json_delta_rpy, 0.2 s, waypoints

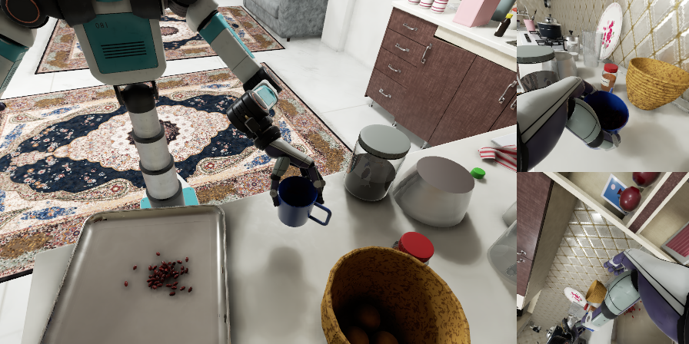R 496 -230 305, 26 96 12, 97 -26 -4, 93, tips 15 -10 122, 21 103 119, 4 105 123, -13 105 119, -28 101 98. L 672 282 123, 68 -23 -70, -34 -94 -2, 74, tips 16 -5 123, 21 -97 121, 4 -90 123, -13 -87 119, -28 -88 105. Camera 1015 40 595, -66 29 -69, 36 93 4

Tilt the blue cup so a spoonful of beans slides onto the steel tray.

{"right": {"position": {"x": 1.0, "y": 1.1, "z": -0.2}, "rotation": {"roll": 0.0, "pitch": 0.0, "yaw": 0.1}}, "left": {"position": {"x": -2.9, "y": 20.3, "z": -3.5}, "rotation": {"roll": -1.4, "pitch": -2.0, "yaw": 10.1}, "grip": 0.63, "thumb": {"thumb_x": 1.9, "thumb_y": -40.0, "thumb_z": -10.0}, "index": {"index_x": -0.1, "index_y": 18.2, "index_z": 2.4}, "middle": {"middle_x": 0.1, "middle_y": 15.6, "middle_z": -2.2}, "ring": {"ring_x": 0.5, "ring_y": 4.7, "ring_z": 0.1}, "little": {"little_x": 0.0, "little_y": 0.0, "little_z": 0.1}}}
